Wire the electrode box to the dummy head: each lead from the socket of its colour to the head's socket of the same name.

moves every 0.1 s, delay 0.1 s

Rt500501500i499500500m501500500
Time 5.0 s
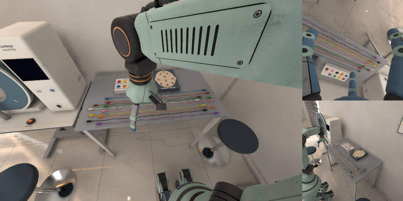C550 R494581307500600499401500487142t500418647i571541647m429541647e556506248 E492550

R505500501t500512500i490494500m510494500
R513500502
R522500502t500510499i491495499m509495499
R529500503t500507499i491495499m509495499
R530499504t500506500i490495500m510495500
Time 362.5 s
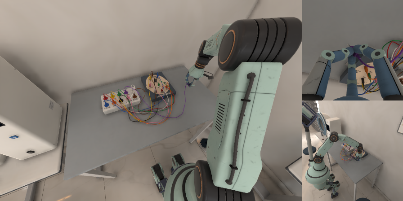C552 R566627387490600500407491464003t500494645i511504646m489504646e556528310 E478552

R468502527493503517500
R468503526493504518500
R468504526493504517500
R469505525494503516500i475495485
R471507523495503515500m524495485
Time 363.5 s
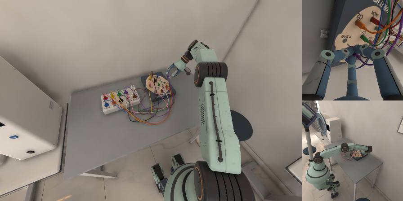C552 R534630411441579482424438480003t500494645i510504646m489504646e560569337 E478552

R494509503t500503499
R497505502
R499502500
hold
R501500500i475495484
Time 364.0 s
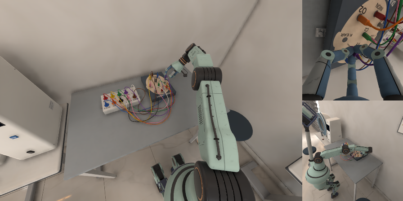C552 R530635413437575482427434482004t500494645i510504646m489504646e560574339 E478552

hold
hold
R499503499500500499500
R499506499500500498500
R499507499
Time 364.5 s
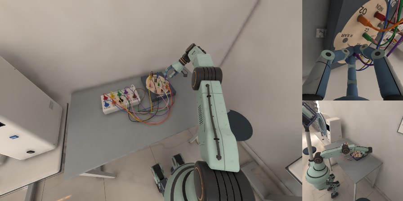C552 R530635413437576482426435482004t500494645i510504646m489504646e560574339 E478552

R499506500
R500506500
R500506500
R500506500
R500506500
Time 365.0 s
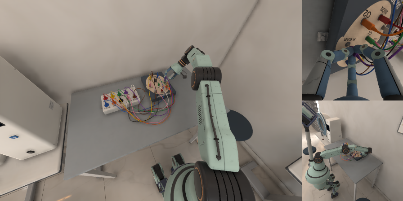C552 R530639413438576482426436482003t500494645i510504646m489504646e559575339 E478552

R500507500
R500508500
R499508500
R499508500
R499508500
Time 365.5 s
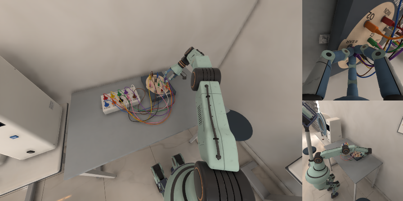C552 R530641413438576482426435482003t500495644i511506646m489506646e559576340 E478552

hold
Rm525493485
hold
R499506500i481493489m519493489
R499503500i493498497m507498497
R499501500t500499500i501500500m499500500
R499498500t500497500i502502500m498502500
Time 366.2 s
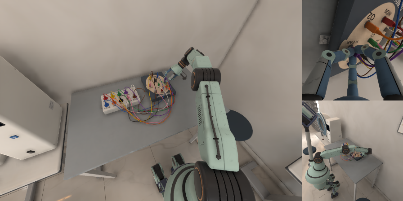C552 R530641413438576482426435482004t500496644i511507646m488507646e560576340 E478552

R499495500t500495500i503502500m497502500
R500493500
R501493500
R502494500t500495501i499500500m501500500
R502494501t500494502i499500500
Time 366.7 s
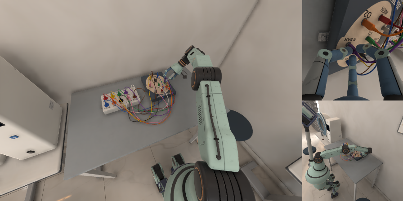C552 R530638413438576482426436482013t500491644i515508647m485509647e560575339 E478552

R501496501t500494502m501499500
R500499500
Rt500498501i501500500
hold
Rt500504500i496497500m504498500
Rt500505500
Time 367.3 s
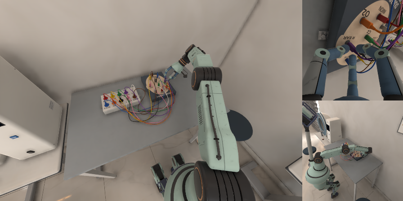C552 R530637413438576482426436482016t500484647i514508647m486508647e560575339 E478552

Rt500505500m504498500
Rt500504500i495497500m504497500
Rt500505500i495497500m504497500
Rt500505500i495497500m505497500
Rt500505500i499500499m500500499
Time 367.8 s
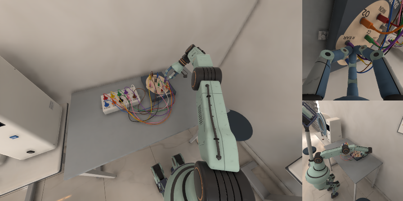C552 R530637413438576482426436482002t500492647i508505647m491505647e560575339 E478552

R500503500t500502498i495497497m504498497
R500505500t500502498m505497497
R500506500i494496497
R499507500
R499509500t500503498i492494495m508494495
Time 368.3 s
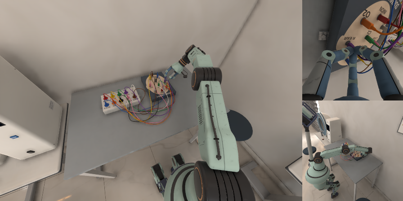C552 R531637413438576482426435482002t500494646i508506647m491506647e560575340 E478552

R499511500
R499512500
R499513500t500502499
R498515500
R498513500
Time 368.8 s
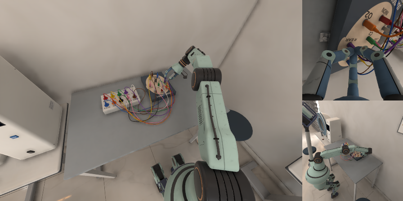C552 R531639413437576482426435482002t500495645i507507647m491508647e560576340 E478552

R498513500
hold
hold
R497508500
R497503500
R497498500
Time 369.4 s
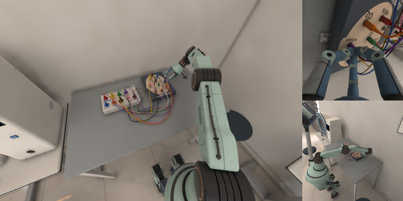C552 R531639413437576482426435482002t500496644i508508647m491508647e560576340 E478552

R498495500t500499500i495495497m506495497
R499495500
Rt500501500
Rt500502501i497498500m503498500
R500500500
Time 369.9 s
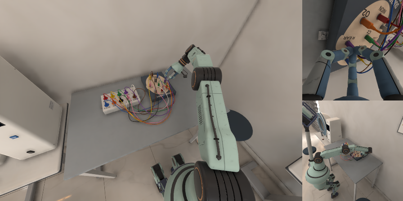C552 R530637413438576482426436482000t500494646i507504647m492504646e560575339 E478552

Rt500493501i506503500m495503500
Rt500480500i516509499m485509499
Rt500480500i516509499m484510499
Rt500486500
hold
hold
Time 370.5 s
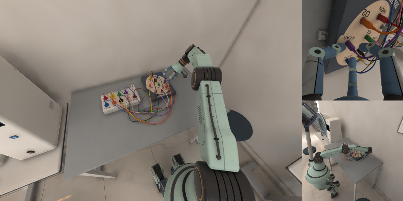C552 R530637413438576482426436482035t500474647i522513646m478513646e560575339 E478552

hold
R500499500
R500497500
R502494500
R505492500
R508490498
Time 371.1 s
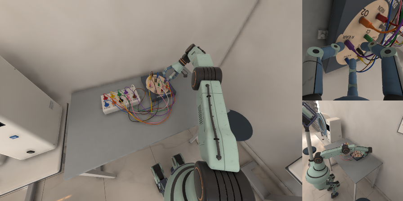C552 R531636413438576482426436482040t500472647i524514647m476514646e560574339 E478552

R512488495
R517484492501500499500
R523480490501500497500
R528475488501500495500
R533471487502500494500
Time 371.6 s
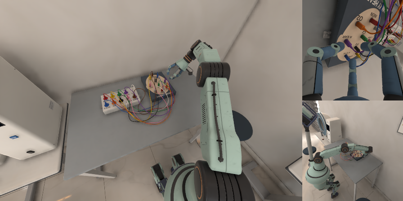C552 R539628410440578483424437482040t500472647i524514647m476514646e563566336 E478552

R535470487502500493500
R537471487502500492500
R535473488502499493500
R533475488502499493500
R530479488502500494500
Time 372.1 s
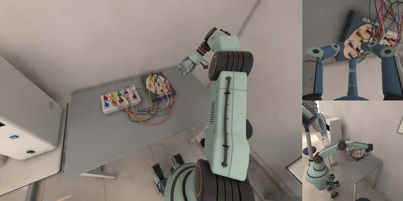C552 R558613404449585486417448479040t500472647i524514647m476514646e568552328 E478552

R526481489502500495500
R520485490501500496500
R516488490500500496500
R512491491500499497500
R508495493501499498500
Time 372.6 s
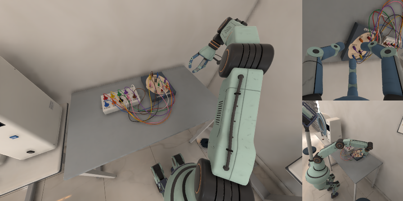C552 R571603398457590489413456478040t500472647i524514647m476514646e570543322 E478552

R504498496
hold
hold
hold
hold
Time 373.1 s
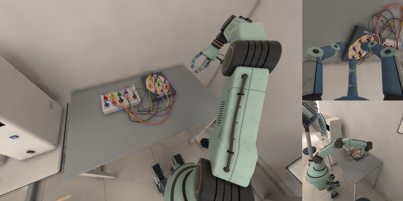C552 R573602396459591490412458477040t500472647i524514647m476514646e570541320 E478552

hold
hold
hold
hold
hold
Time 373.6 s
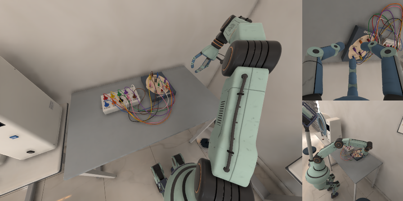C552 R573602396459591490412458477040t500472647i524514647m476514646e570541321 E478552

done
